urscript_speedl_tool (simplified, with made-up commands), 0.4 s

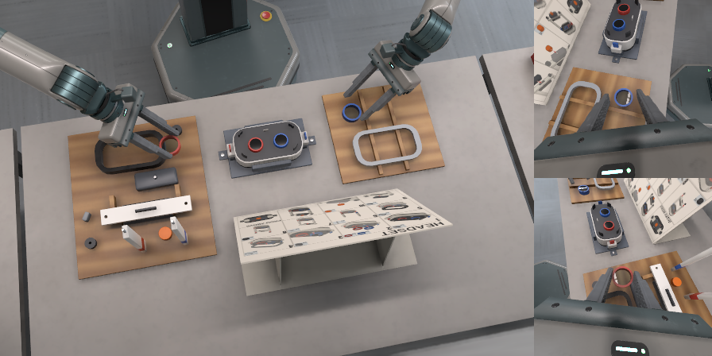R -204 1110 429, 58 80 -14, -22 0 -97, 47. L 257 1169 562, -47 84 -28, -51 0 86, 63. Camera 1218, 2 95 30, 100 -2 0

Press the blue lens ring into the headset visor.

right: speedl(in_tool([0.214, -0.067, 0.136, 0.03, 0.00, -0.03]), a=5)
right: rq_move(181)
left: speedl(in_tool([0.000, 0.000, 0.000, 0.00, 0.00, 0.00]), a=5)
left: rq_move(129)
